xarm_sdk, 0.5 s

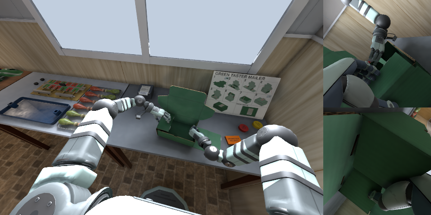R 545 -121 62, 93 -17 -33, 18 98 -1, 0, tips 14 39 102, 14 47 105, 6 38 52, -8 36 47. L 536 89 83, -4 -38 -92, 11 92 -38, 57, tips 13 -5 105, 18 -75 105, 3 -75 105, -10 -75 102. Base. Camera 131 15 696, 64 14 -76, 21 -98 0
right.set_servo_cartesian([545.5, -121.0, 61.7, -178.4, 70.8, 171.1])
right.set_gripper_position(0)
right.move_thumb(13.7, 39.2, 102.1)
right.move_index(13.6, 47.4, 105.1)
right.move_middle(5.5, 37.8, 52.3)
right.move_ring(-8.3, 36.5, 47.1)
left.set_servo_cartesian([536.1, 88.8, 82.8, -157.5, 0.1, 173.5])
left.set_gripper_position(604)
left.move_thumb(13.2, -4.6, 105.0)
left.move_index(17.7, -74.5, 105.3)
left.move_middle(2.8, -74.5, 105.4)
left.move_ring(-10.5, -74.5, 101.7)
base.move(0.0, 0.0, 0.0)

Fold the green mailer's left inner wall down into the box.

right.set_servo_cartesian([545.8, -121.4, 59.9, -177.5, 71.8, 171.8])
right.set_gripper_position(3)
right.move_thumb(16.6, 68.1, 82.3)
right.move_index(21.5, 12.4, 80.1)
right.move_middle(5.5, 37.8, 52.2)
left.set_servo_cartesian([536.1, 90.1, 82.3, -157.9, -0.2, 173.6])
left.set_gripper_position(370)
left.move_thumb(13.1, -19.2, 104.0)
left.move_index(17.7, -64.6, 105.3)
left.move_middle(3.7, -68.6, 104.8)
left.move_ring(-10.5, -68.5, 101.7)
